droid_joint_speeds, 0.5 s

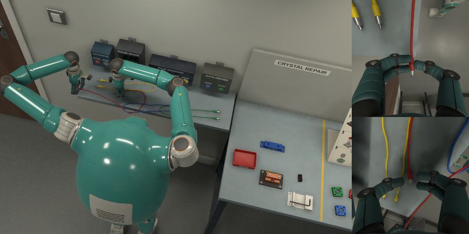R joints 99 8 -73 73 79 -84 -120, 427 170 31, 12 7 -99, -89 -42 -14, 22, tips 0 -20 130, 12 19 130, -12 19 130. L joints 57 91 -49 119 93 -83 42, 372 365 39, -1 0 -100, -100 1 1, 3, tips 0 14 130, 12 -6 131, -12 -7 131. Torso joints 477. Base. Camera -660 -280 1650, 52 7 -85, 22 -97 6

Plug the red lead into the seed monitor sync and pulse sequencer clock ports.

[-0.08, -0.03, -0.05, -0.03, -0.06, 0.07, -0.08, 0.83, 0.000, 0.000, 0.000, 0.000, 0.000, 0.000, 0.000, 0.000, 0.000, 0.00, 0.00, 0.00, 0.00, 0.00, 0.00, 0.00, 1.00, 0.000, 0.000, 0.000, 0.000, 0.000, 0.000, 0.000, 0.000, 0.000, 0.000, 0.000, 0.000, 0.000]
